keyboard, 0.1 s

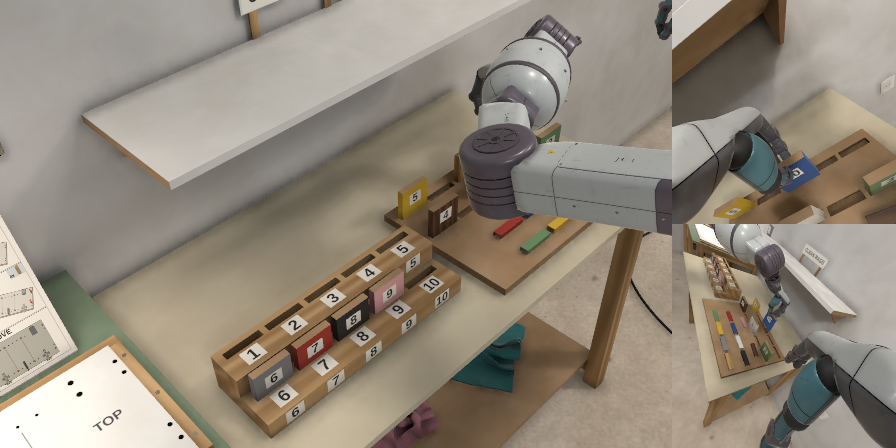R 740 743 1473, -1 100 0, -99 -1 13, 119, tips 21 -14 152, 30 130 154, 6 130 155. L 304 882 1407, -2 100 2, 67 3 -74, 10, tips 22 -44 153, 30 -74 154, 6 -75 154. Base. Camera 1824, -4 64 77, 100 7 0

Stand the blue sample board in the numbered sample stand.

L> a13 r4 s25 x10
